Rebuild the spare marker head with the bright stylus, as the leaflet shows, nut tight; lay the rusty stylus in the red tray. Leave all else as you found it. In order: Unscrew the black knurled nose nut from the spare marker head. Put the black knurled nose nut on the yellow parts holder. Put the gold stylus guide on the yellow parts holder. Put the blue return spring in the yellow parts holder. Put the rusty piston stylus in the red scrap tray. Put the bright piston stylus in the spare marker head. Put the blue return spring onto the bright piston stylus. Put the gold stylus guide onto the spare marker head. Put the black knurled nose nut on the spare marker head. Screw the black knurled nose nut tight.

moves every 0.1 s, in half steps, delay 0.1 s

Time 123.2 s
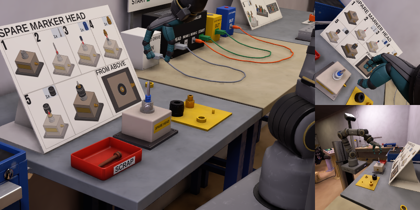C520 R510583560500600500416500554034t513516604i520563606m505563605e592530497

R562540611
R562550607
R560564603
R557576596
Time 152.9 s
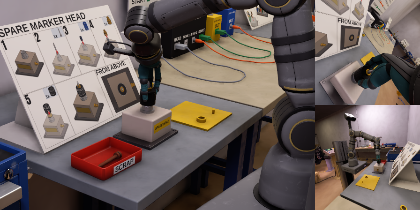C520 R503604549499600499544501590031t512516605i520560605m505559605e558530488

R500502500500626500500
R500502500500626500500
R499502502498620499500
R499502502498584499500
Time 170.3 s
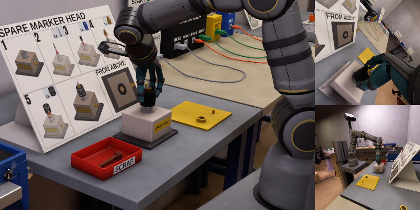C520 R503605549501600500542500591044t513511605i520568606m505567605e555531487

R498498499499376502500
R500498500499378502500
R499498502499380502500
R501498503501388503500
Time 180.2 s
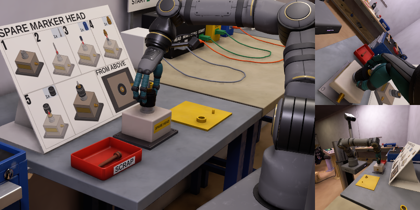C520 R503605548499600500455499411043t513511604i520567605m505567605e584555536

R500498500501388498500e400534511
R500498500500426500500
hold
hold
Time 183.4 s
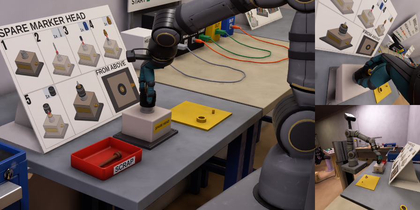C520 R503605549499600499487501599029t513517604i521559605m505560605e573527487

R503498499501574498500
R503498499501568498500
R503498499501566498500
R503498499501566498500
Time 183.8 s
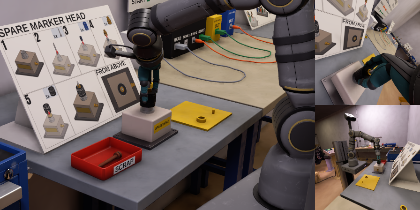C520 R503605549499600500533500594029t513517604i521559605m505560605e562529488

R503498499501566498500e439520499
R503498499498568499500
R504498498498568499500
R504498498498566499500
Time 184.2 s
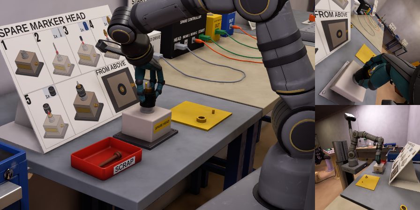C520 R503605549499600500567500574029t509517604i521558605m505560605e552532488

R505498496499554497500
R505498496499540497500t512537485m499479491
R505498496498528499500t515537485
R505498496500524500500
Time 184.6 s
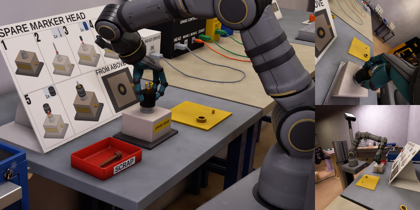C520 R503605549500600500586500551028t504518603i523557605m504560605e544536490

R505498496500524500500t517537484i495480493
R503498499500494500500
hold
Rt518537483
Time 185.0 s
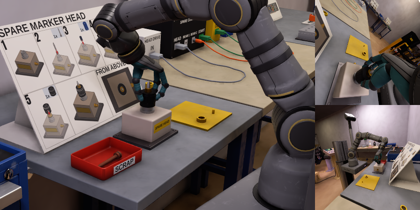C520 R503605549500600501588500547027t505518603i524556605m503559605e542538490

Rt517538483i493480492
hold
R501500503500500500500
Rt518538483i495479492
hold
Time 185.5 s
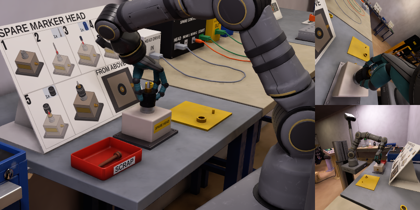C520 R503605549499600501586500550028t507517604i521557605m502559605e544537490

hold
Rt512527491i497486495m502487495
Rt502507499i499497499m501497499
Rt499500500i500501500m500501500
Rt499499500i499502500m499501500
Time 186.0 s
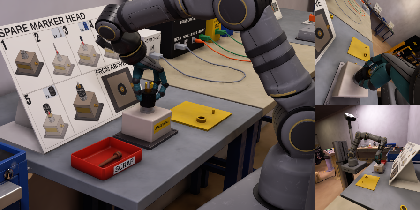C520 R503605549499600501586500551030t508516604i522557605m503560605e544537490

Rt500499500i499502500m499502500
Rt501499500i499502500m499502500
Rt502494500i500506500m500507500
Rt504489500i499513500m502512500
Rt504491500m503511500
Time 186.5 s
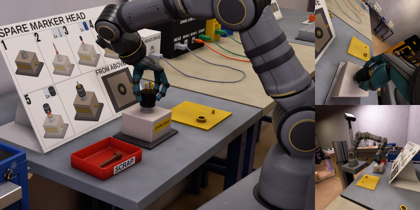C520 R503606549499600501587500550037t508513604i521561605m502563605e543537490

Rt503495500m503506500
Rt502500500i499502500
hold
R500496500
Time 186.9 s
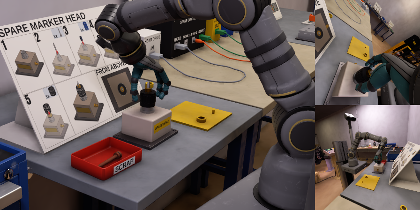C520 R503605549499600501587500550055t512505604i520573605m505573605e543537490

R500488500
R500478500498502499500
R502464501
R502450501498498499500
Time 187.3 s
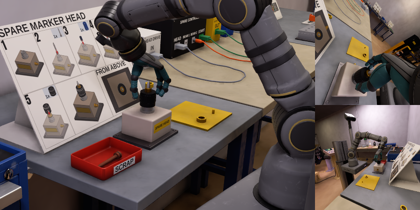C520 R503603549500600501587500550054t512506604i520572605m505573605e544537490

R502430501500482500500
R507416500500468500500
R528414494500460500500
R550422489500458500500
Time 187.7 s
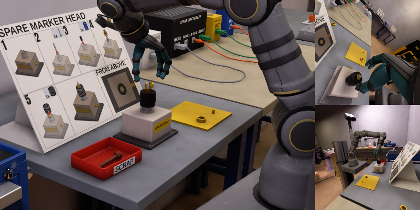C520 R504591549500600500580500559054t512506604i520572605m505573605e548534489

R572438485500458500500
R586454482499458497500
R590470479499458497500
R585480479499458497500
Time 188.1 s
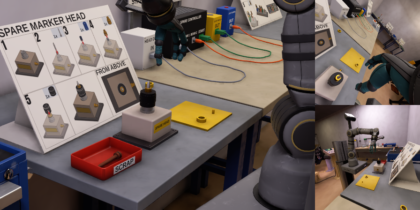C520 R516580546500600500562500578054t512506604i520572605m505573605e568528487

R573488483498458499500
R558492487498458499500
R543494492498458499500
R529496495501462498500
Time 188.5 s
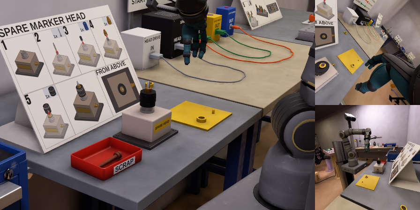C520 R529578542500600500540500592054t512506604i520572605m505573605e591528487

R517498496501476498500
hold
R502500501498498499500
hold
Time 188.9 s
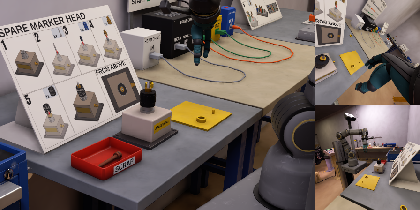C520 R532578542501600501527499596054t512506604i520572605m505573605e600531486

hold
hold
hold
hold
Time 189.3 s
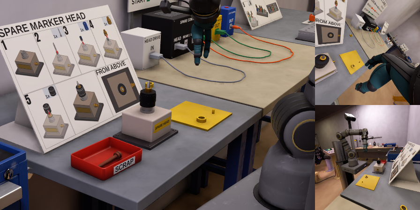C520 R532578542501600500527500596054t512506604i520572605m505573605e600531486

hold
hold
hold
hold
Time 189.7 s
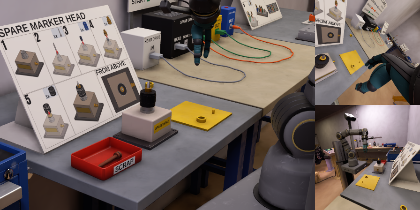C520 R532578542501600500527500596054t512506604i520572605m505573605e600531486

R499500502
done
